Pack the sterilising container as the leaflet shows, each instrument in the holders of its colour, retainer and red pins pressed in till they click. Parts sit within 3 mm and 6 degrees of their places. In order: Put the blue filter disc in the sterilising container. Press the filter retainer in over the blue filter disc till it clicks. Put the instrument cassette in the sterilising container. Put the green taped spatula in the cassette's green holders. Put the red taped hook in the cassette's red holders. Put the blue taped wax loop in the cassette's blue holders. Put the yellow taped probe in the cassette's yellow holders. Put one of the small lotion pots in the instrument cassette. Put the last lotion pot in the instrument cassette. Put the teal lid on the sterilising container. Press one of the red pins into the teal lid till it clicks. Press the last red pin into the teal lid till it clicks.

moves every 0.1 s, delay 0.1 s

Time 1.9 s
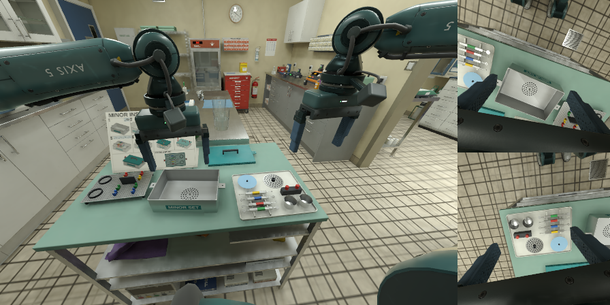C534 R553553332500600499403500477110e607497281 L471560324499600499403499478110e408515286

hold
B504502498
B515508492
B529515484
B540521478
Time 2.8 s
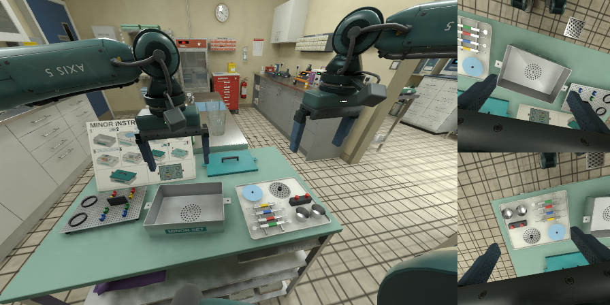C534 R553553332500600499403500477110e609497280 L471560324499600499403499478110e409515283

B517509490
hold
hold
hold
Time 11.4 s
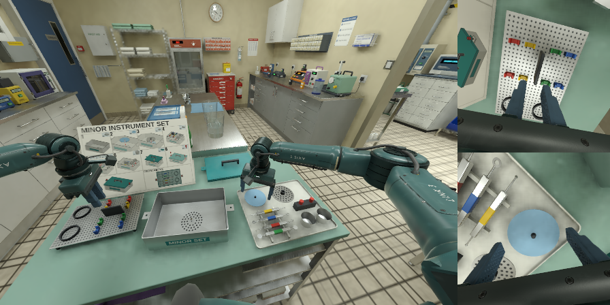C534 R526625357500600500407500536097e589557318 L392609335500600500527500404024e377540263

R501508500
hold
hold
R500500500500501500490
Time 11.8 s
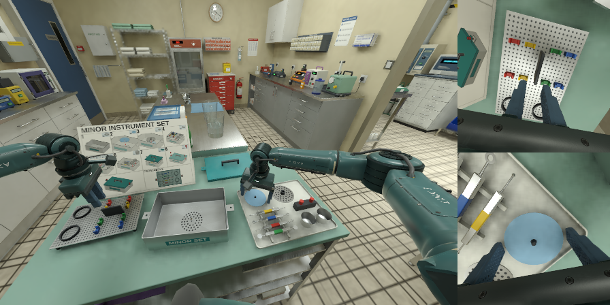C534 R527629357500600500406500535097e589559317 L392609335500600500527500404024e377540263

hold
hold
hold
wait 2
R500492500
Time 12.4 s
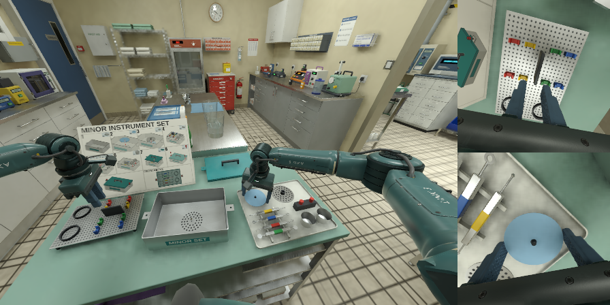C534 R527629357500600500407500536087e589559317 L392609335500600500527500404024e377540263

R499483500
R496472498500503500500
R491465496500507500500
R480463492500509500500
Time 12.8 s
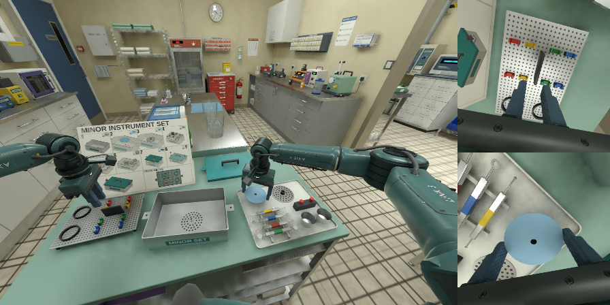C534 R525620356500600500408500539087e589554318 L392609335500600500527500404024e377540263

R467467486500510500500e482484510
R458477483500511500500 L500500500
R454488481500511500500
R452496480500511500500
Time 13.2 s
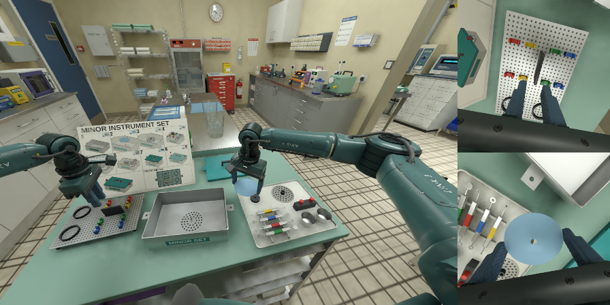C534 R511608350500600500415500553087e579550323 L392609335500600500527500404024e377540263

R451500481500512500500
R451504480500512501500
R451507480500511501500
R452511481500511500500
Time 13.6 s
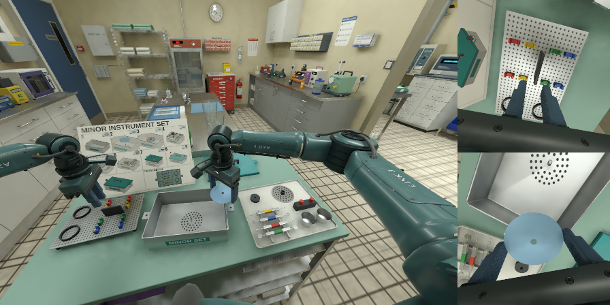C534 R489608341500600500426500567087e561552326 L392609335500600500527500404024e377540263

R454515481500511500500
R459524483500511501500
R467531486501510501500
R480531492501507500500
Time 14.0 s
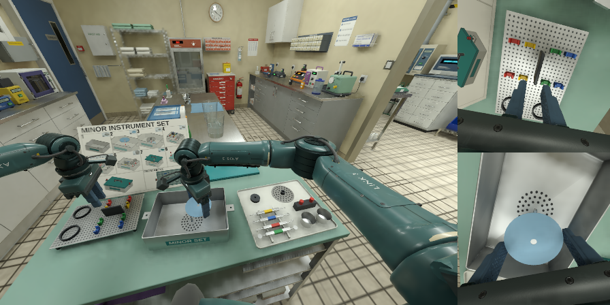C534 R470617333500600500438500579087e543557325 L392609335500600500527500404024e377540263

R491525497500504500500
R498515499500502501500
hold
hold
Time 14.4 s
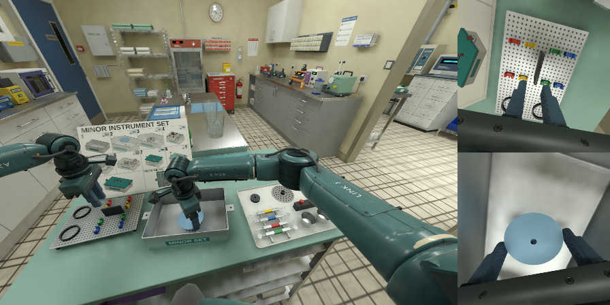C534 R466626332500600500443500582087e541561324 L392609335500600500527500404024e377540263

hold
R500501502
R500504502
R500507501
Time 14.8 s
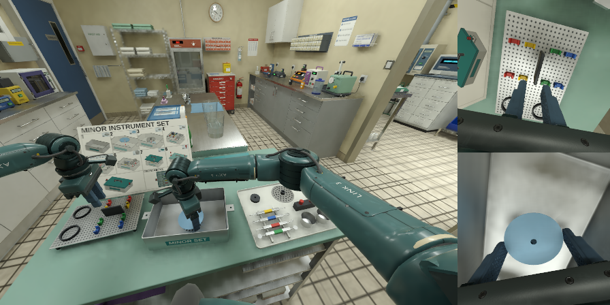C534 R467626332500600500443499582087e541561324 L392609335500600500527500404024e377540263

R500508500
R501509500
R501509500
R500505500
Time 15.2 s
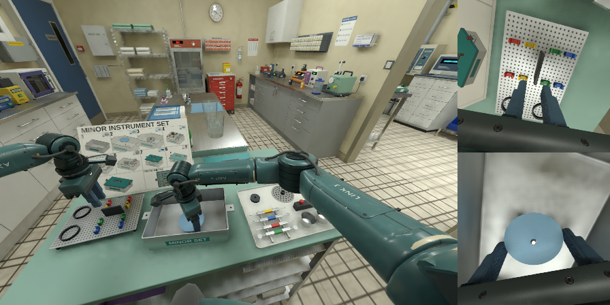C534 R467630332500600500443500582087e541563323 L392609335500600500527500404024e377540263

hold
hold
R500500500500500500508
hold
hold
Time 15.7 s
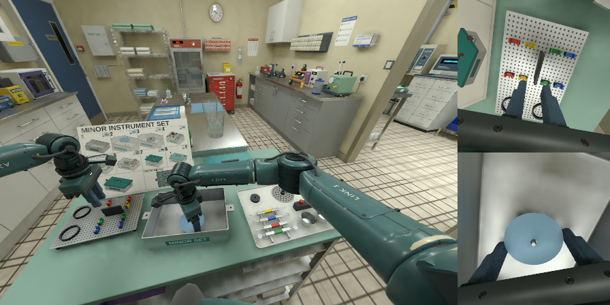C534 R467630332500600500443500582093e541563323 L392609335500600500527500404024e377540263

hold
hold
hold
R500491500
R501479501
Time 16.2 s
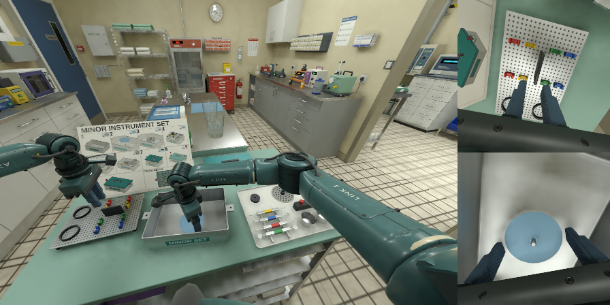C534 R467630332500600500443500582095e541563323 L392609335500600500527500404024e377540263

R507467503
R516460506
R528464510
R538473513499500500460
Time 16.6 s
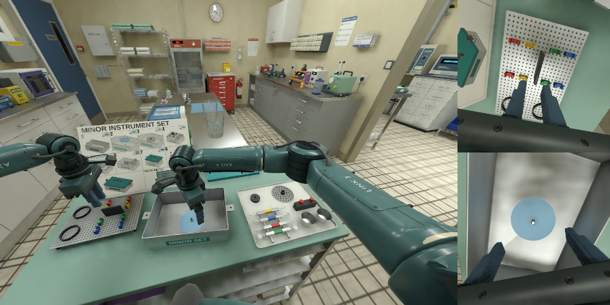C534 R471615334500600501443499582095e545557325 L392609335500600500527500404024e377540263

R545483515499499499460
R548490516499499499460
R548495517500500500460
R549499517500500500461
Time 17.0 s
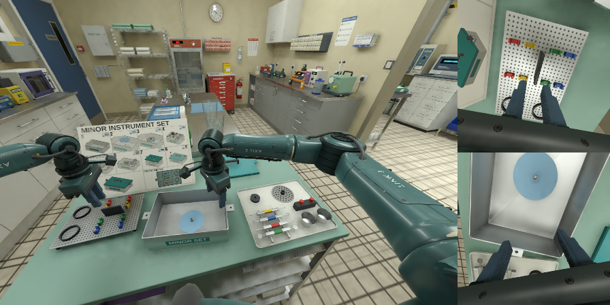C534 R491608341500600500442500582067e563552326 L392609335500600500527500404024e377540263

R549502517
R549503517
R549504517
R549504517
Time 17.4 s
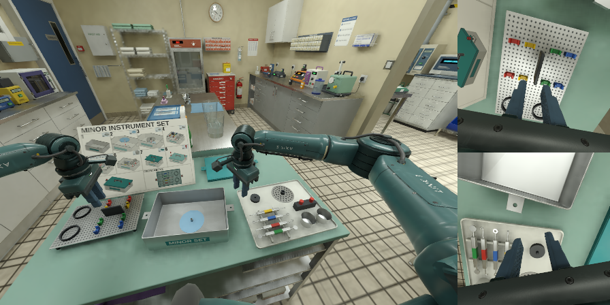C534 R515609349500600500442500582032e585552320 L392609335500600500527500404024e377540263

R548505517500499499500
R549506516
R549507516
R548507517
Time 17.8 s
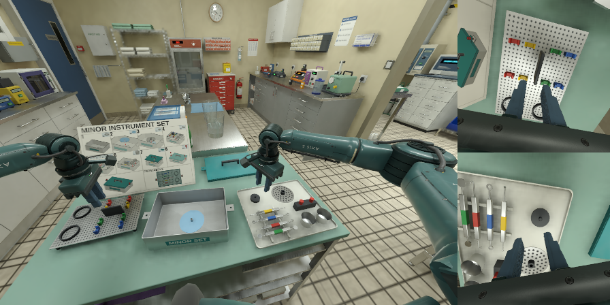C534 R537612357500600500441500581032e598552313 L392609335500600500527500404024e377540263

R547510517
R544512515500499500500
R533515511
R519516506
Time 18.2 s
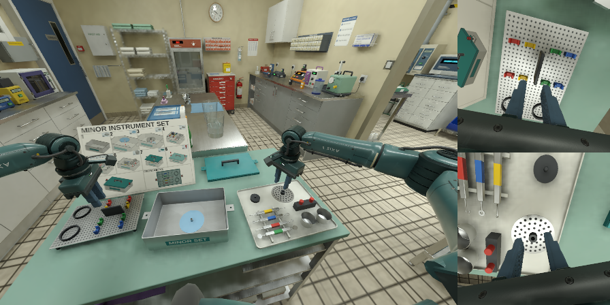C534 R555617363500600500441500580032e605553308 L392609335500600500527500404024e376540263

R508510503
R502503501
R500500500
hold
R500501500
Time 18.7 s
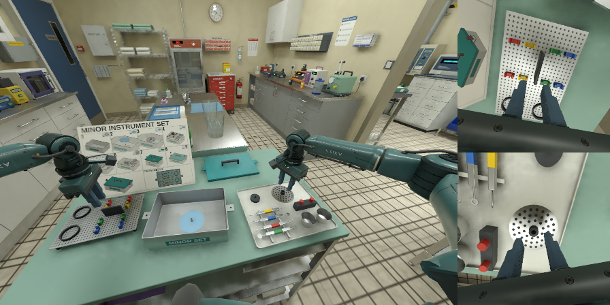C534 R557620364500600500441500580032e605554307 L392609335500600500527500404024e377540263

R500507500e499499501
R499513500
R499517500
R500518499
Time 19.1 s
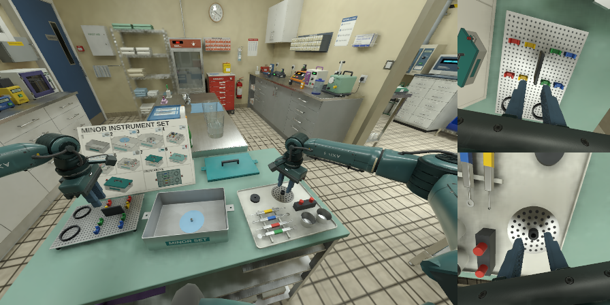C534 R557624364500600500441500581032e605554308 L392609335500600500527500404024e377540263

R500515499
R500511500
R500506500
hold
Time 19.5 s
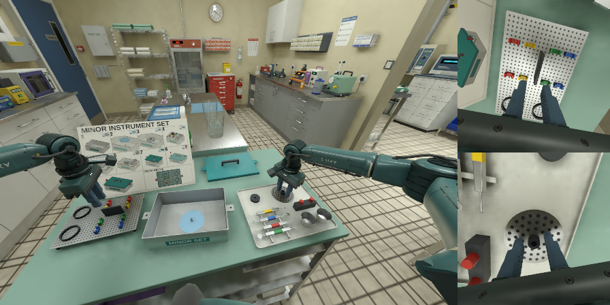C534 R557630364500600500441500581032e604557308 L392609335500600500527500404024e377540263

hold
R500500500500500500468
hold
hold
hold
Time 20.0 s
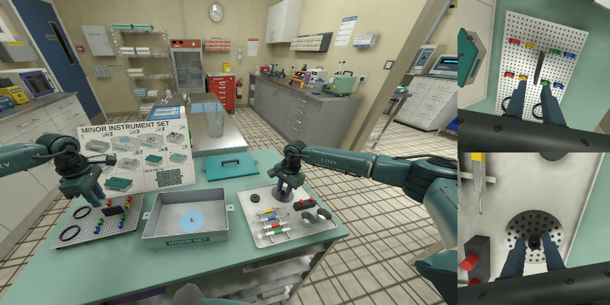C534 R557630364500600500441500581018e604557308 L392609335500600500527500404024e377540263

hold
hold
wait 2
R498488500500501500500
R494476498
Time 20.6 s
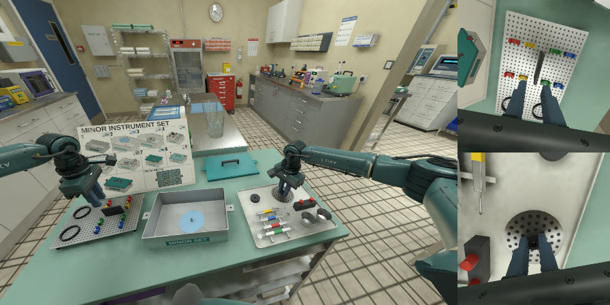C534 R557630364500600500441500581016e604557308 L392609335500600500527500404024e377540263

R483469494500501500500
R470468490500501500500
R460472487500502500500
R455479485
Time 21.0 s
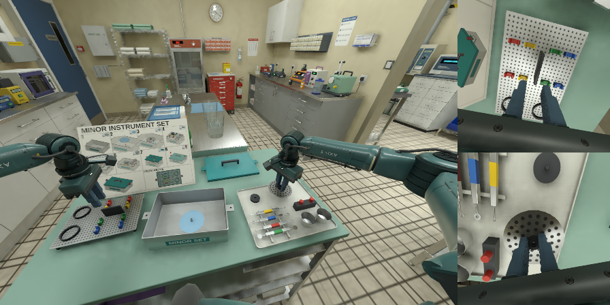C534 R549618361500600500442500582016e603553309 L392609335500600500527500404024e377540263

R453485484500502500500
R452489484500502500500e474495517
R451491484500502500500
R451493483
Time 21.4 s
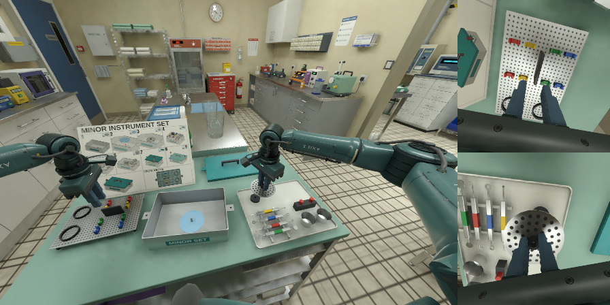C534 R527610353501600500445500583016e590551318 L392609335500600500527500404024e377540263

R451494483500502501500
R451494483500502501500
R451495483500502500500
R451497483500502500500
